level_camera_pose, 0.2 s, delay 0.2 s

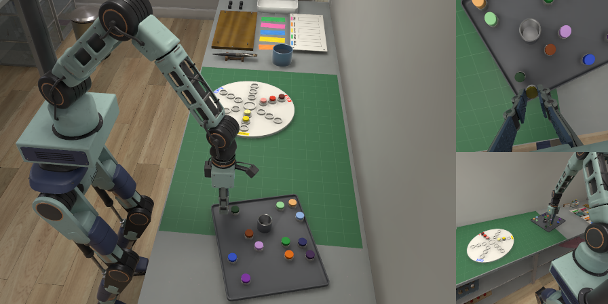R -7 974 794, 1 100 0, -5 0 -100, 24. Base. Camera 1867, 0 69 72, 100 0 0
R498744449501600500495500400024 B500500500

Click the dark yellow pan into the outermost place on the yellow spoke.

R502738470500600500512500401015
